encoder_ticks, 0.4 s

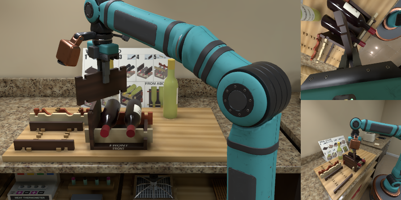R joints -32 -1 81 0 99 -91, 544 309 1145, 1 1 -100, -83 -56 -1, 12. Camera -464 342 1450, 92 -17 -36, -19 -98 0
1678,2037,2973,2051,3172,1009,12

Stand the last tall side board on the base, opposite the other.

1759,1937,3108,2049,3147,577,0
